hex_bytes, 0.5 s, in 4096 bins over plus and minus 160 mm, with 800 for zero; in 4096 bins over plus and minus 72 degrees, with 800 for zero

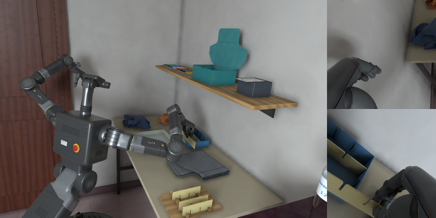R 202 645 1432, 9 100 -3, 96 -8 27, 0, tips 15 39 124, 24 53 126, 7 53 125, -10 42 56, -22 42 51. L -612 403 1761, 0 100 0, -51 0 -86, 96, tips 15 12 123, 21 -106 124, 4 -106 125, -13 -107 122, -28 -104 102. Base. Camera 1566, 2 31 95, 100 -5 0

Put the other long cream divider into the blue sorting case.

E12A99816800800800FEF8008008008008008008008008008008008008008008007F77FD8047FC800800000800800800800800800800800800800800800800800800800800800
